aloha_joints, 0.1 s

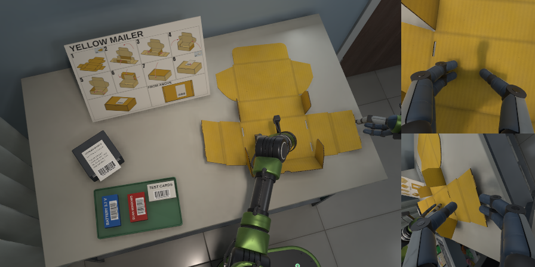R joints 35 18 55 82 -99 66, 560 -309 862, 35 61 -71, -22 -68 -70, 40, tips 0 -29 145, 12 28 147, -12 28 146. L joints -23 7 81 27 -55 95, 570 8 823, 43 10 -90, 4 -99 -10, 40, tips 0 30 145, 12 -27 146, -12 -28 147. Torso joints 705. Base. Camera 158 316 2144, 33 -6 -94, -14 -99 1
[-0.400, 0.121, 1.414, 0.478, -0.962, 1.664, 0.32, 0.000, 0.030, 0.145, 0.012, -0.027, 0.146, -0.012, -0.028, 0.147, 0.616, 0.319, 0.968, 1.429, -1.727, 1.160, 0.32, 0.000, -0.029, 0.145, 0.012, 0.028, 0.147, -0.012, 0.028, 0.146, 0.705, 0.000, 0.000, 0.000]

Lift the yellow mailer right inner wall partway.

[-0.406, 0.128, 1.388, 0.466, -0.956, 1.669, 0.42, 0.000, 0.042, 0.146, 0.012, -0.027, 0.146, -0.012, -0.028, 0.147, 0.597, 0.346, 0.878, 1.373, -1.684, 1.132, 0.32, 0.000, -0.030, 0.145, 0.012, 0.028, 0.146, -0.012, 0.028, 0.147, 0.705, 0.000, 0.000, 0.000]
